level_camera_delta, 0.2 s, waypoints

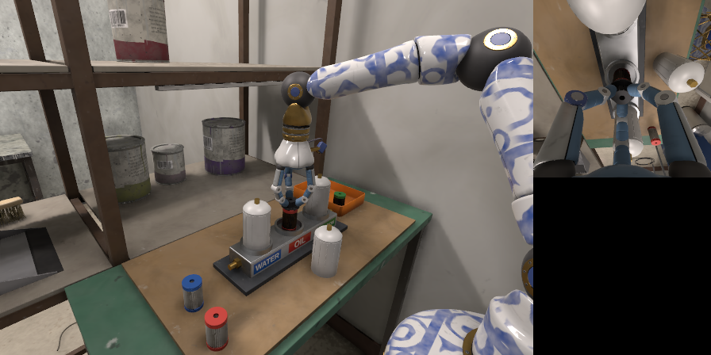R 68 309 613, 0 100 -1, 13 -1 -99, 20, tips 0 -17 146, 16 8 147, -16 9 146. Base. Camera 460, 1 38 92, 100 -3 0

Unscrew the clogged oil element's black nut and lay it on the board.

R499499499500505500486t500503499i495497498m504498498 B500500500
